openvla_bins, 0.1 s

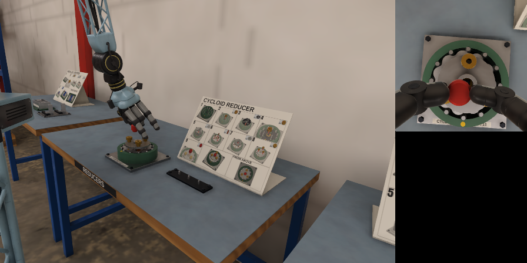R -260 -27 1027, 22 79 57, 75 23 -62, 21, tips 0 -25 158, 30 100 174, 0 19 161, -30 95 176. Camera 432, 5 -96 -29

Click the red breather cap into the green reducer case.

129 134 129 128 128 128 11 128 128 128 128 127 128 128 129 128 128 128 128
